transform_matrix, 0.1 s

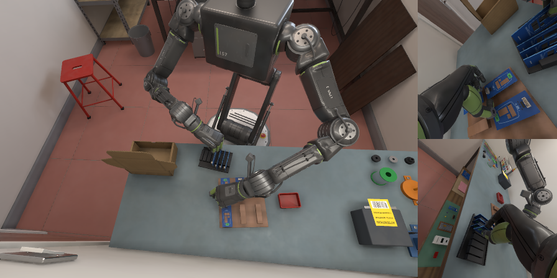R 406 71 64, 18 16 -97, -16 98 13, 0, tips 15 41 124, 17 52 125, 6 45 63, -10 42 56, -22 42 51. L 557 191 16, 10 3 -99, -49 87 -2, 29, tips 16 -16 107, 16 -77 108, 6 -43 74, -10 -41 66, -22 -39 59. Base. Camera 691 263 813, -37 -29 -88, -48 87 -8
right matrix: -0.970 -0.164 0.179 0.406 -0.136 0.978 0.161 0.071 -0.201 0.132 -0.971 0.064; gripper: 0.000; thumb: 0.015 0.041 0.124; index: 0.017 0.052 0.125; middle: 0.006 0.045 0.063; ring: -0.010 0.042 0.056; little: -0.022 0.042 0.051
left matrix: -0.867 -0.488 0.100 0.557 -0.488 0.872 0.032 0.191 -0.103 -0.022 -0.994 0.016; gripper: 0.029; thumb: 0.016 -0.016 0.107; index: 0.016 -0.077 0.108; middle: 0.006 -0.043 0.074; ring: -0.010 -0.041 0.066; little: -0.022 -0.039 0.059
base: 0.000 0.000 0.000

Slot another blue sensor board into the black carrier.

right matrix: -0.970 -0.164 0.180 0.406 -0.136 0.977 0.162 0.071 -0.202 0.132 -0.970 0.056; thumb: 0.017 0.050 0.121; index: 0.018 0.043 0.121; little: -0.021 0.041 0.051
left matrix: -0.867 -0.488 0.102 0.557 -0.488 0.872 0.032 0.192 -0.105 -0.022 -0.994 0.012; thumb: 0.015 -0.016 0.107; little: -0.021 -0.039 0.059
